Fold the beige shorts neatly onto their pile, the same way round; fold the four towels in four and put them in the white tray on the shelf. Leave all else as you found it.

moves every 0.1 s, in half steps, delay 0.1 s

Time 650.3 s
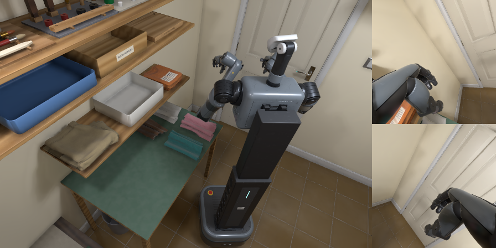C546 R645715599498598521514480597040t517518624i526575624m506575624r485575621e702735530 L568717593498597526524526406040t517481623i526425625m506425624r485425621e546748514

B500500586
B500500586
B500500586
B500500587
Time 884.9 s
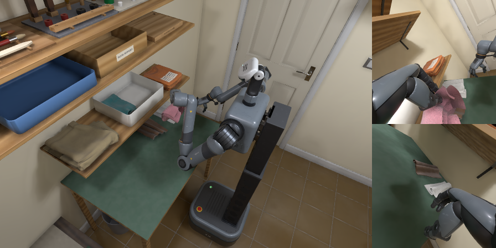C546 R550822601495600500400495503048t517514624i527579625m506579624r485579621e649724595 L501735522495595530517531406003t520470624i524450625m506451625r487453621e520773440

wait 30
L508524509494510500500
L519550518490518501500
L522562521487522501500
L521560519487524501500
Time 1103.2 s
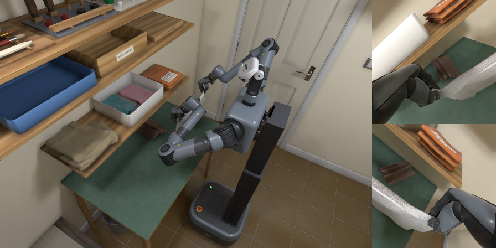C546 R551773602507600496413508549000t516533623i524549624m506549625r487548621e640669583 L505773523506600497587493451000t517460623i524443625m506443625r487451621e495742427

hold
hold
hold
hold
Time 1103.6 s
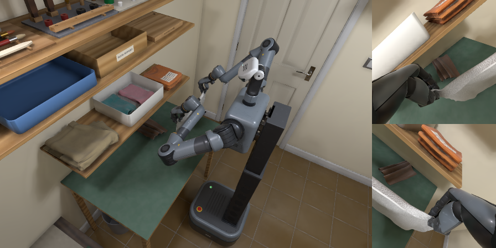C546 R551773602507600496413508549000t516533623i524549624m506549625r487548621e640669583 L505773523506600497587493451000t517460623i524443625m506443625r487451621e495742427

hold
hold
hold
hold
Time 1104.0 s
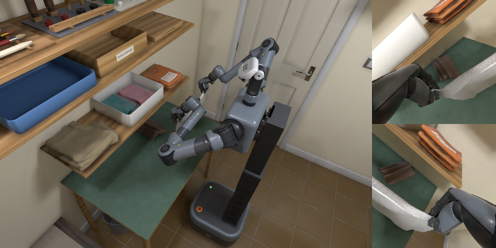C546 R551773602507600496413508549000t516533623i524549624m506549625r487548621e640669583 L505773523506600497587493451000t517460623i524443625m506443625r487451621e495742427

hold
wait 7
R483500488499500499500 L483500488499500499500
R468498475497500497500 L468500475499500496500
R461498468497500494500 L461500468497500494500
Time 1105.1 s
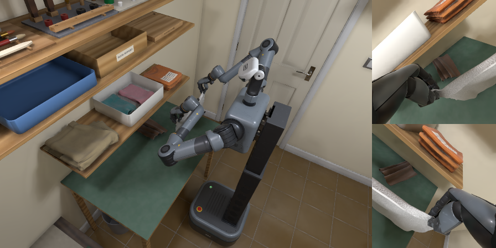C546 R548773601508600495413509549000t516533623i524549624m506549625r487548621e640670584 L503773521507600496587492451000t517460623i524443625m506443625r487451621e495741426

R461498468 L460500466497500494500
R466498469499500496500e493550534 L464500468497500494500
R471498469497500497500e475520518 L470500468496500496500m500512495
R473498465e456482500 L473500465t505468484
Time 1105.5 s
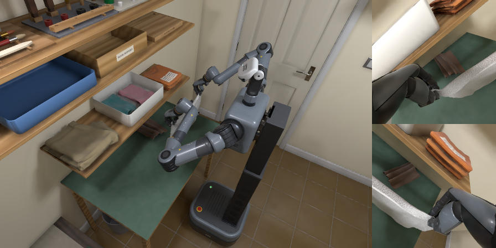C546 R541773594511599494414513549000t516533623i524549624m506549625r487548621e638679591 L495773514511599494586487451000t516460623i524443625m506443625r487451621e496739417

R470498459499498499500e448464491 L473500459499500499500
R470498454e448464488 L472500455
R473500454 L475500455m500512494
R477500455 L479502457
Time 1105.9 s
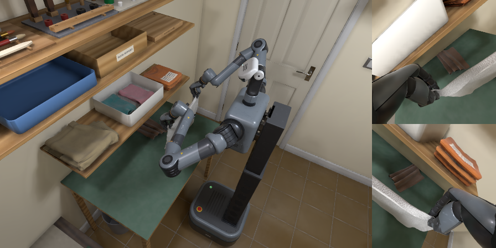C546 R535773585513599493414514549000t516533623i524549624m506549625r487548621e628674590 L490773505512599493586486451000t516460623i524443625m506444625r487451621e498736407

R480502455e462490494 L480502458
R482502454e469500502 L479502457i498521490
R483502456e473506503 L480502455
R484502457e474506502 L484502457
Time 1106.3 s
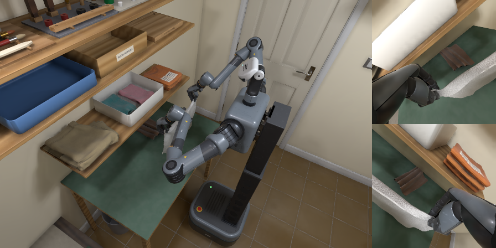C546 R531773576513599493414514548000t516533623i524549624m506548625r487548621e619671589 L485774496512599493586486451000t516460623i524443625m506444625r487451621e502731397

R486502458e474506502 L487502457499500499500
R490502457499500499500e475502499 L492502456
R496502455e473494495 L496502457499500499500
R500502456499500499500 L503502462500502497500e539534469
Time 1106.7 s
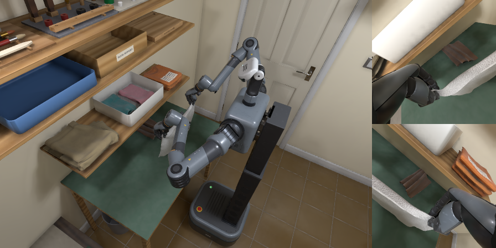C546 R528774566513599493414515549000t516533623i524549624m506548625r487548621e613672589 L483774486513599493586486451000t516460623i524443625m506444625r487451621e507725387

R506502459 L504500466e558626486
R507502461497500497500e487504501 L504502463499500499500e577680515
R507502463e490512507 L503500459e593688550
R508504465e497532520 L506502462496498498500e601670578
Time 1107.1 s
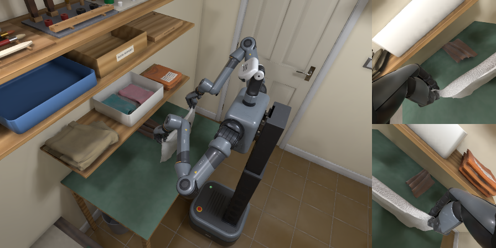C546 R529774557515599492414517549000t516533623i524549624m506548625r487548621e609671588 L483774478514599493585485450000t516460623i524443625m506444625r487451621e519745385

R506502475e503540524 L507504469i498521491e581618575
R505502490 L506504486e540554542
R501500499 L503502497499500499500
hold
